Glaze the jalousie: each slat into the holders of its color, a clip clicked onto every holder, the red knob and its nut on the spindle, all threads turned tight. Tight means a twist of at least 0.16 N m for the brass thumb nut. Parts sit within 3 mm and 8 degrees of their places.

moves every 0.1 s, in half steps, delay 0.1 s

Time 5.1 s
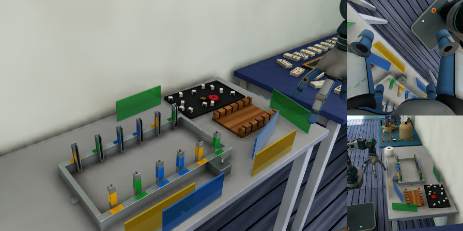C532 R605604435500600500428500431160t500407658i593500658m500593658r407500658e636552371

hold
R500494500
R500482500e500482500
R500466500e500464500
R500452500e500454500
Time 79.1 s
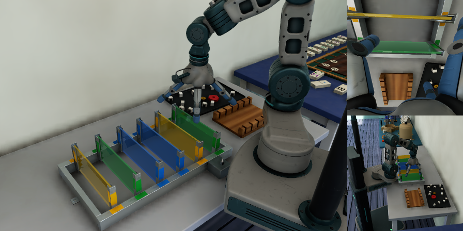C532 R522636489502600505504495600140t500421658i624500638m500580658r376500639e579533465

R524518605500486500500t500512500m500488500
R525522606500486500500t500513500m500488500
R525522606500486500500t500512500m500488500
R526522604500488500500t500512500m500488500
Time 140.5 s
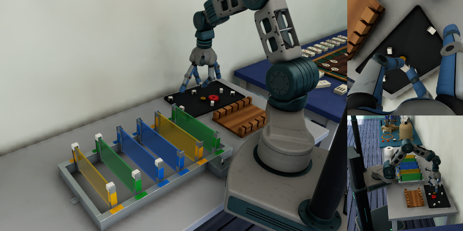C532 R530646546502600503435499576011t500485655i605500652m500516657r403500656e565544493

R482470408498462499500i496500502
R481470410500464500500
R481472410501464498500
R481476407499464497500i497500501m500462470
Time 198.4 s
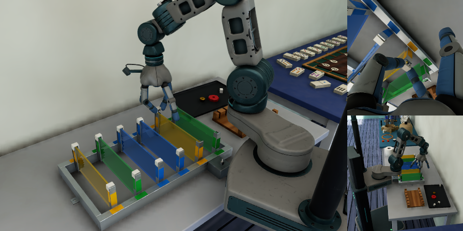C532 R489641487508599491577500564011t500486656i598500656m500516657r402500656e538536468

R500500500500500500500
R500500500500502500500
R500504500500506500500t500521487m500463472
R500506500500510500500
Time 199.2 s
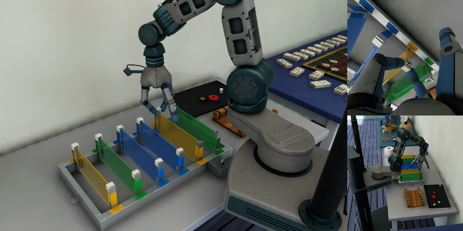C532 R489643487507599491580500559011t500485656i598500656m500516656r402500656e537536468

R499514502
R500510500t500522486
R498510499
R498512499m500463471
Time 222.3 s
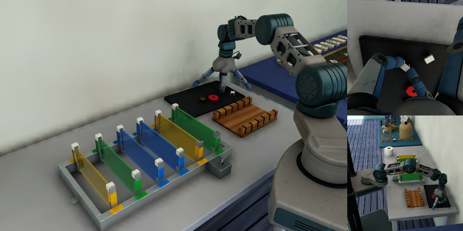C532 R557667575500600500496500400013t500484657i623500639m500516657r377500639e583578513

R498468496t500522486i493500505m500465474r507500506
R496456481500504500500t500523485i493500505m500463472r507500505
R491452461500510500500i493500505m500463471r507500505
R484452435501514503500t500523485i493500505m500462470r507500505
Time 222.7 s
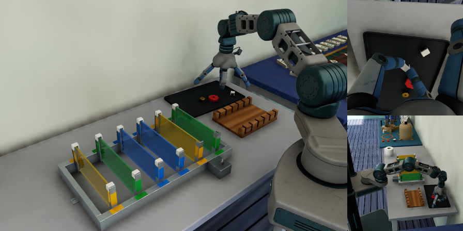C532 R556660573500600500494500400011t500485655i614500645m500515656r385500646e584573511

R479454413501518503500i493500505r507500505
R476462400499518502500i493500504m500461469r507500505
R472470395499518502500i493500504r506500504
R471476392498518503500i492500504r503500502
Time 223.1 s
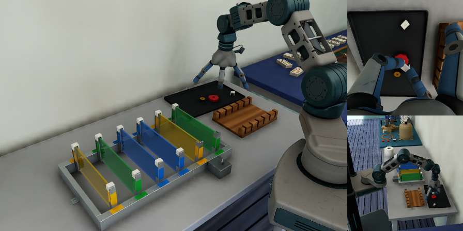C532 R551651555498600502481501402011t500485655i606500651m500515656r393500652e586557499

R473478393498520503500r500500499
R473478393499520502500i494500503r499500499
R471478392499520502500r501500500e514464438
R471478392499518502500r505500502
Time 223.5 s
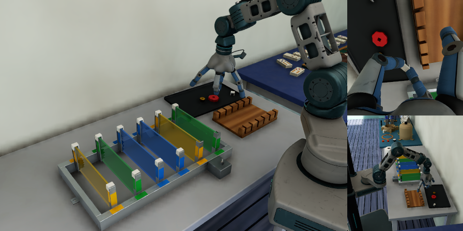C532 R545646532496600503467501406011t500485655i599500655m500515656r395500652e588546485

R474480391498518503500
R471480392498518503500r505500503
R471480392499518502500r504500502
R473478393499520502500
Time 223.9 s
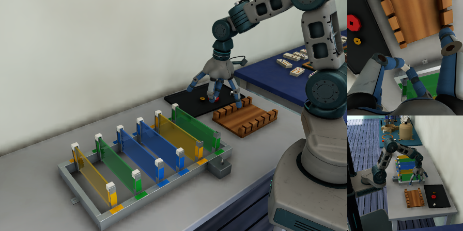C532 R539642509494600503454501411011t500485655i598500655m500515656r400500655e591539472

R472480395499520502500
R470480394499518502500
R471482392500518500500
R472486390500518500500
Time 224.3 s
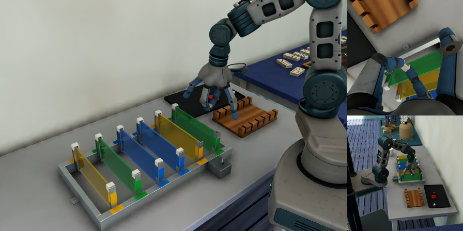C532 R533638486493600505442500418011t500485655i598500655m500515656r403500656e594535461

R473490393501520503500
R472496395501520503500
R474502396499518502500
R475512401500516500500
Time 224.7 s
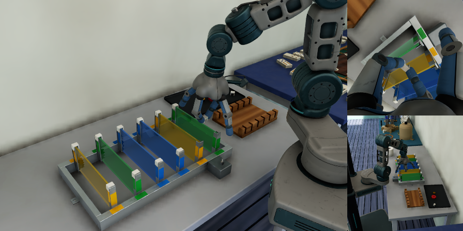C532 R527636463493599507431500428011t500485655i598500655m500515656r403500656e593533455

R477516412500516500500m500461468
R485522441500512500500
R492524471499508502500
R498516492
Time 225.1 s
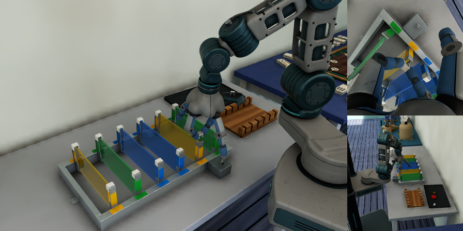C532 R522640448493599509424501435011t500485655i598500655m500515656r403500656e586533452

Rm500460467
R500500500500500500500
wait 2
R502504501
R501506503500502500500
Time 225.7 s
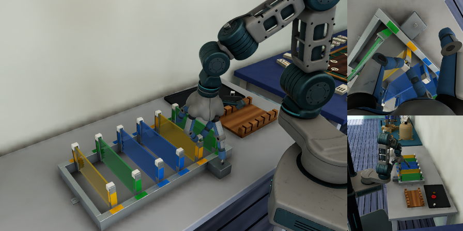C532 R522641447493599509423500436011t500485656i598500655m500515656r403500656e584533451

R501510503
R500510500
R500510500
R502512501
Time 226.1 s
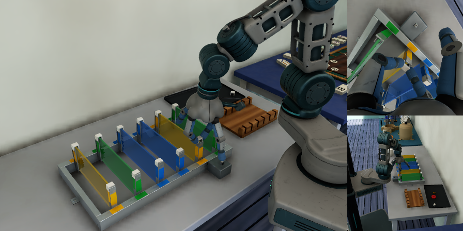C532 R522643448493599509423500437011t500485656i598500655m500515656r403500656e583534451

R502512501
R500512500
R500512500
R502514501
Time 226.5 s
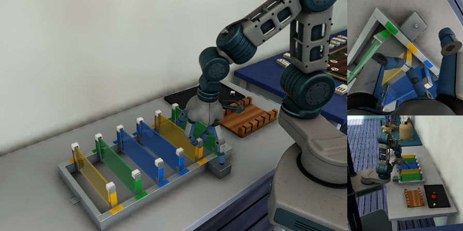C532 R522645447493599509423500437011t500484656i598500655m500514656r403500656e582534451

R501514503t500525484m500459465
R499500502
Rt500527482m500461468
hold
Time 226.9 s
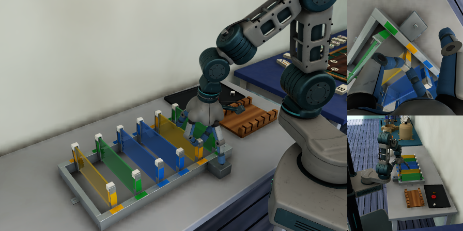C532 R522645447493599509423500437011t500484655i598500655m500514655r403500656e581534451

hold
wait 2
R502502504t500516491m500476484
Rt500502499m500498499
Rt500498500m500502500
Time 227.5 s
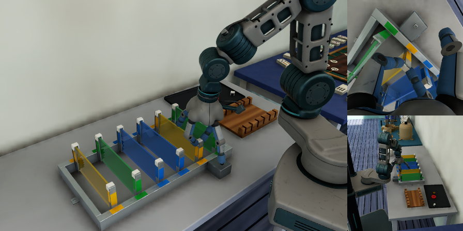C532 R522645447493599509423500437012t500484655i598500655m500515656r403500656e582534451

R502496504t500496500m500503500
R501478503t500493501i506500497m500506500r494500497
R502458504500502500500t500493501i514500492m500507500r485500492
R502458511500504500500t500495501i515500491m500507500r485500491
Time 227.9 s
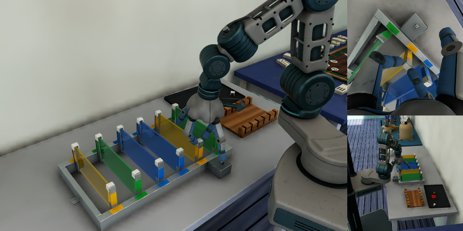C532 R523642448493599509423500437023t500479656i600500654m500521656r400500655e583534451

R508470524500508500500t500499501i514500491m500502501r486500491
R519482552498514499500i511500492r487500490
R528486579498520499500i509500494r489500491
R536494596499522497500i507500495r492500493
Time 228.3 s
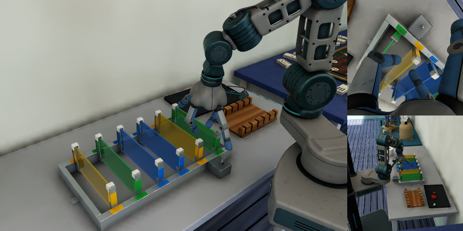C532 R526636456494599509418500443029t500476657i617500644m500525657r382500643e590533453

R536502601499524497500i506500495
R536508603498524499500
R537512606498524499500
R538516605498526499500
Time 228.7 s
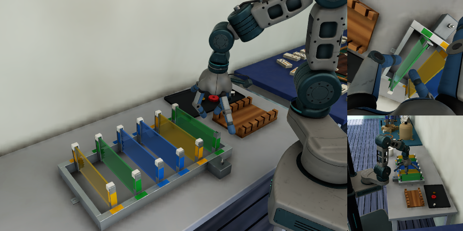C532 R534637477497600508409500458029t500476657i623500639m500524657r377500638e595533456

R536518603498526499500
R536520603498524499500
R537522602498524499500
R537522602500526500500
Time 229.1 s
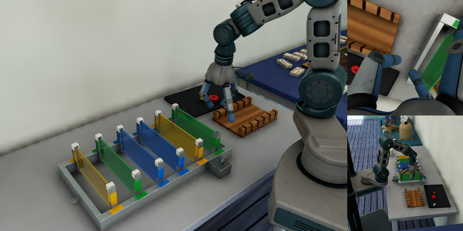C532 R542641499499600506403500475029t500476657i624500638m500524657r376500638e593534463

R536520603500526500500
R538520605500526500500
R536522603498524499500e498528560
R537522602498524499500
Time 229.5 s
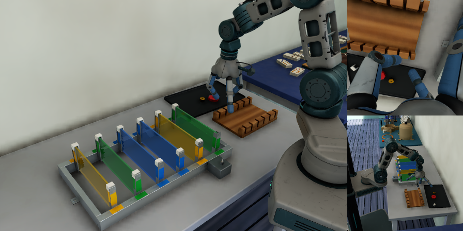C532 R551645521500600504400500494029t500476657i624500638m500524657r376500638e591538473

R537520602499524502500
R536520603499526502500
R536522603500526500500
R537524602500524500500
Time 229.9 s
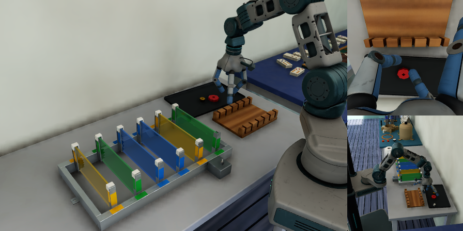C532 R559650543501600502401500513029t500476657i624500638m500524657r376500638e591546488

R535524598500524500500
R533528594499524502500
R531534586499522502500
R521534561500516500500
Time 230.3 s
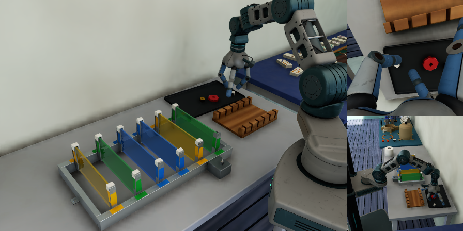C532 R567656564500600500405500530029t500476657i624500638m500524657r376500638e590557502

R511526535503510499500
R501514513503504499500
hold
hold
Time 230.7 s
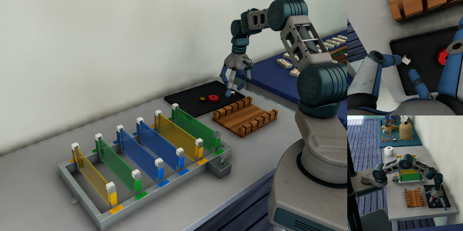C532 R569661570500600500407501536029t500476657i624500638m500524657r376500638e590565509

hold
hold
R497508498
R494514494499498502500
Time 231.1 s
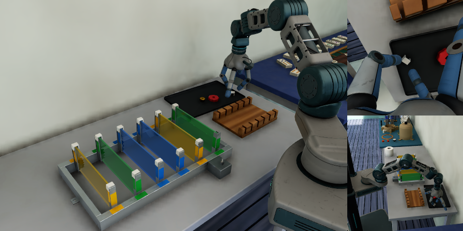C532 R569661570500600500407500536029t500476657i624500638m500524657r376500638e590565508

R496520495
R499524497t500505500m500494500
R500524500t500502499m500495498
R500518500t500512494i498500502m500481490r502500502
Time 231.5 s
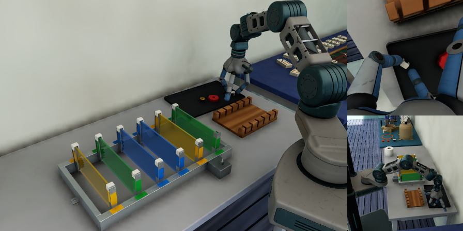C532 R569665570500600499406500535024t500479657i624500638m500522657r376500638e590566509

R500510500t500504500i500500499m500496500r499500500
Rt500498502m500503503
Rt500506497i499500501m500489494r502500502
R500498500t500518488i496500504m500470479r506500505
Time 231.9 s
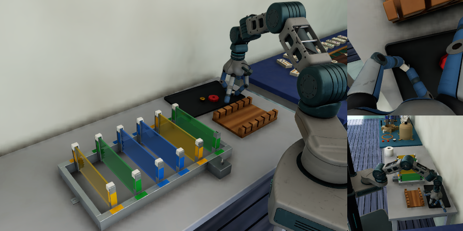C532 R569667570500600499406500535018t500481657i624500638m500518657r376500638e590567510

R500484500t500529481i493500506m500459467r507500506
R499468497t500527483i493500506m500462470r507500505
R495450485503494499500i493500506r507500505
R491440469503486499500t500525484i493500505r507500505
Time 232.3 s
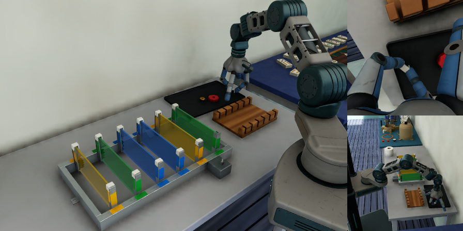C532 R569663569500600500406500535011t500484654i617500644m500514655r384500644e590565509

R485440445501480498500i494500504r507500505e511448453
R481450426501476498500i495500504r507500505e512444444
R477464410501474498500i493500504r507500504
R472476399500474500500i494500504r507500504
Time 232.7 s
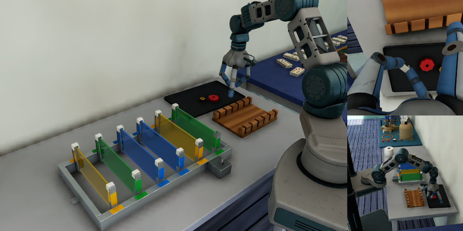C532 R565651557500600502402500520011t500484654i610500649m500514655r392500650e592554499

R471482396500474500500i497500502r507500504
R473484397502474501500i496500502r508500504
R471484396503472499500i498500501
R471484396501472498500
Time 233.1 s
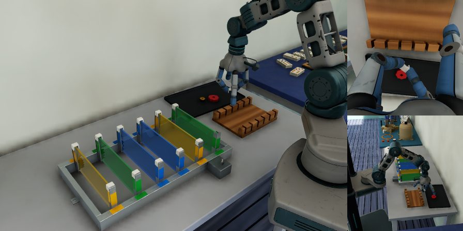C532 R559647535500600505400500501011t500484654i604500653m500514655r400500655e593543484

R471484396500474500500i498500501
R473484397500474500500
R473482397500474500500
R471482396502474501500
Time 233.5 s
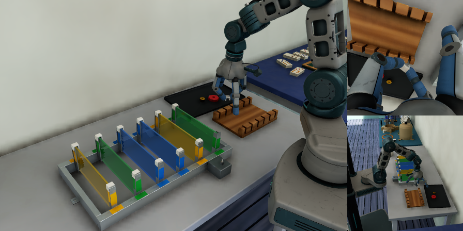C532 R552644513499600506402500481011t500484654i602500654m500514655r402500656e595536471

R471484396502472501500i498500501
R473484397500472500500
R473484397500474500500
R473484397502474501500
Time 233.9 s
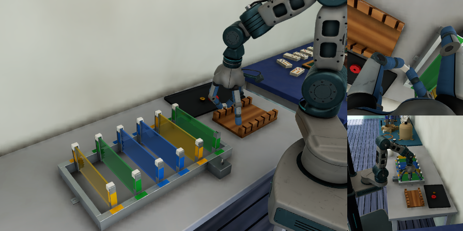C532 R546640491497600508408500462011t500484654i601500655m500514655r402500656e600533460

R471486396502474501500
R472492399500474500500
R473500407500474500500
R478508420500478500500
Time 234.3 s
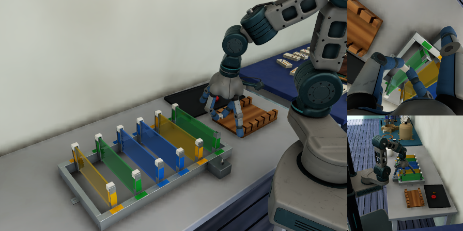C532 R540638470494599509417500445011t500484654i601500655m500514655r403500656e602532455

R487518446499484502500
R494522475499490502500
R499514494
hold
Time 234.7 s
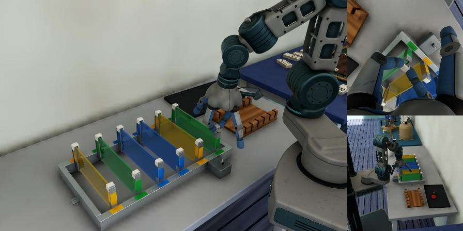C532 R537641460493599509423500436011t500484654i601500655m500514655r403500656e599532454

R500500500
R500500500
hold
R501502498
R502506497
R500508496
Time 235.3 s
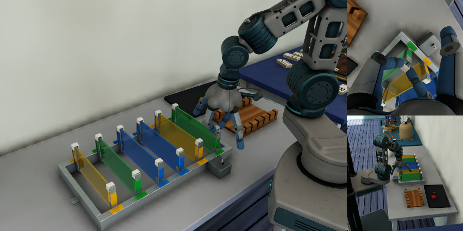C532 R537642460493599508423500436011t500484654i601500655m500514655r403500656e599532454

R498510499
R500510500
R500510500
R500510500
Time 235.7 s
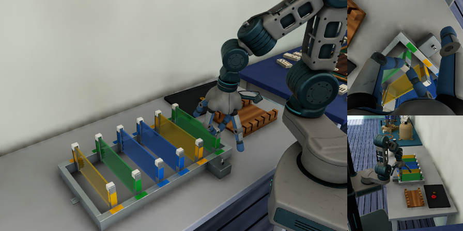C532 R537644460493599508423500436011t500484654i601500655m500514655r403500656e597532454

R500510500
R500510500
R500510500
R500512500e493504503
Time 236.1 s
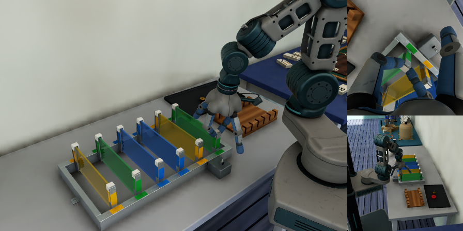C532 R537645460493599508423500436011t500484654i601500655m500514655r403500656e595532454

R500514500e489508502
R500500500e499498497
hold
hold
